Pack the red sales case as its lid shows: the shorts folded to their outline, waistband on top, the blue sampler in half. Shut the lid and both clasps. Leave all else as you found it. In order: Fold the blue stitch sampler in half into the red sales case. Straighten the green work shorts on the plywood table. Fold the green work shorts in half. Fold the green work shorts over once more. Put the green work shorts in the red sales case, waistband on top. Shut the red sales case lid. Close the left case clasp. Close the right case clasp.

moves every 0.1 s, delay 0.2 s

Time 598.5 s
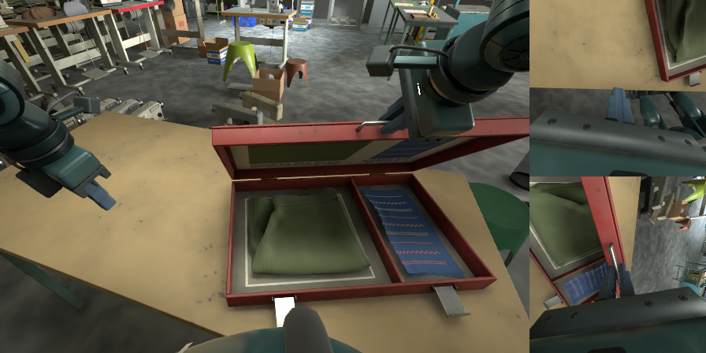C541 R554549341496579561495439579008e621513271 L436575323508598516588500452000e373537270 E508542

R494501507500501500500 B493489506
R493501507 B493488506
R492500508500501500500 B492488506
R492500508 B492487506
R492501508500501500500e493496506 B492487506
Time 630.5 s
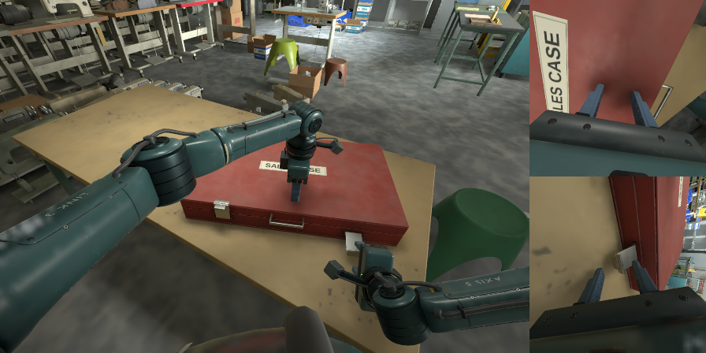C541 R558625326512564576510423563050e617554281 L525612367500600499484500401049e467554320 E508542

L500509500
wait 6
L500510500
hold
hold
R500501501
R500502502
R499503504
R499504505
R499504505
R499504505501500500500
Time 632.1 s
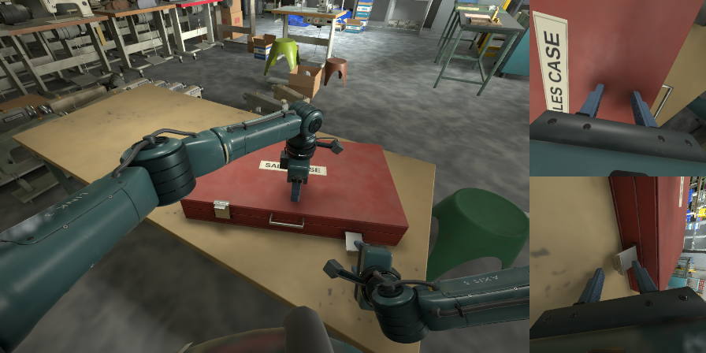C541 R558625327512564576510423563050e617554281 L525612367500600499484500401049e466554320 E508542

R499504506
R500504506
R500503506
R500503506
R500502506
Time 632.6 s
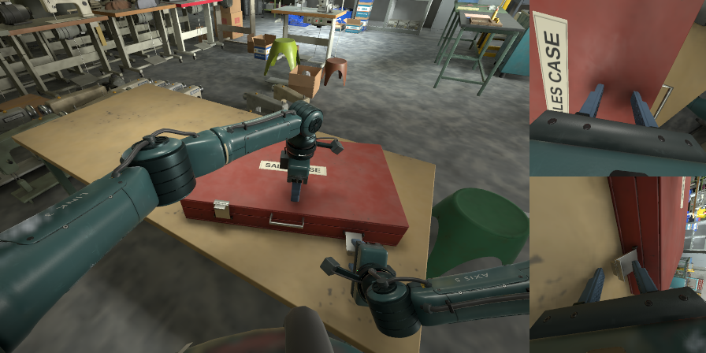C541 R557627329512563577510422562050e616555282 L525612367500600500484500401049e466554320 E508542

R500502506
R500501500
hold
hold
hold
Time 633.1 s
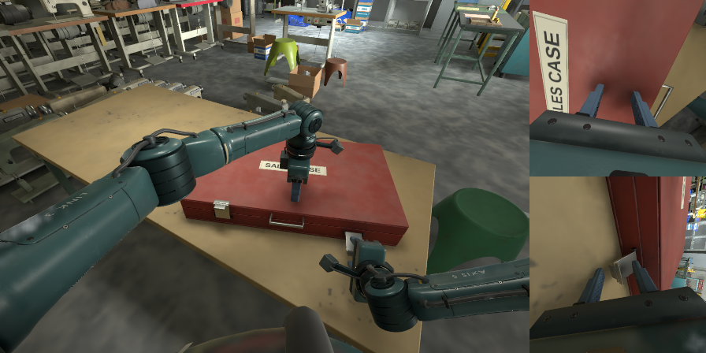C541 R557627330512563577510423563050e616555282 L525612367500600499484500401049e467554320 E508542

hold
hold
R501502502
R501502503
R501501505
R502501507500501500500
R500501500500500500500
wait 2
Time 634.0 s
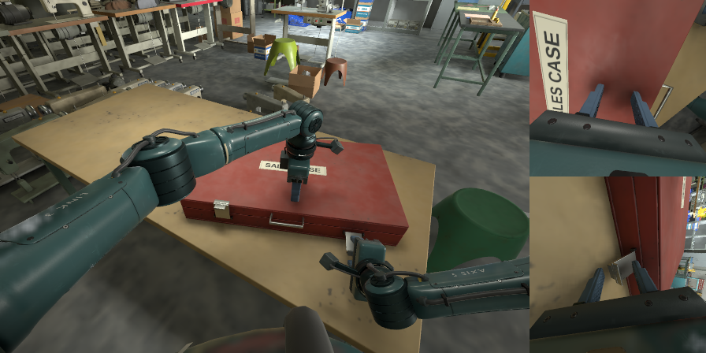C541 R558627332512563576510423562050e616555282 L525612367500600500484500401049e467554320 E508542

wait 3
R501501501499501500500
hold
R501500502499501500500
R501500504
R501500505499500500500
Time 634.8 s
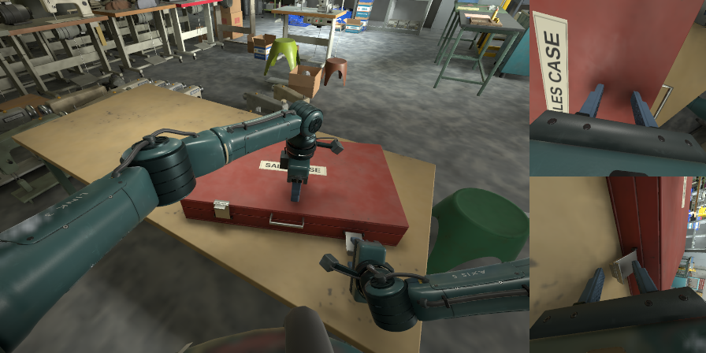C541 R557627331512564576510423563050e616555282 L525612367500600500484500401049e467554320 E508542

R501500505
R501500506
R501501506
R500501505
R500501505
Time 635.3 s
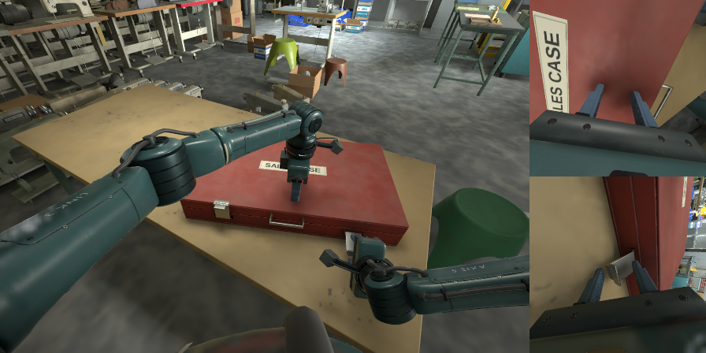C541 R558627333513565575511424564050e616554282 L525612367500600500484500401049e466554320 E508542

R501501505
R501501504
R501501503
hold
hold
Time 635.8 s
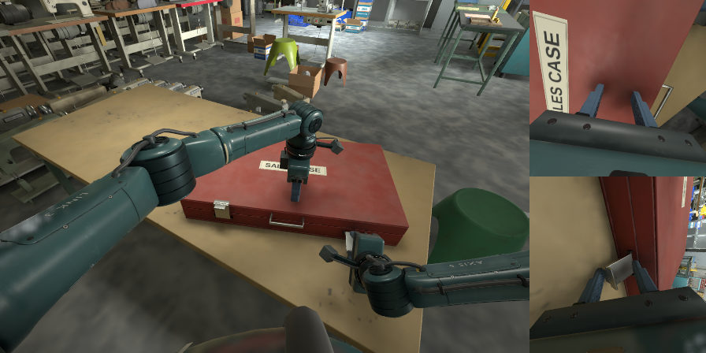C541 R558627335513565575511424564050e615554283 L525612367500600500484500401049e466554320 E508542

hold
R500499501
R500498500499500500500
R500496499498500501500
R500496499497500501500
R500496500
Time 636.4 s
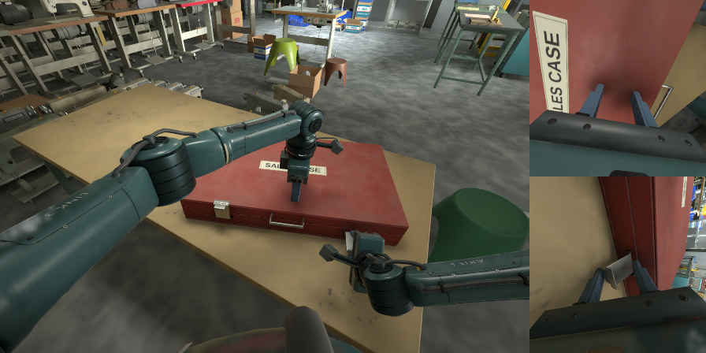C541 R558627334513566574511425565050e616554283 L525612367500600499484500401049e466554320 E508542

R500496500498500500500
R500495501498500500500
R500495501497500501500
R500495502
R500495502498500500500
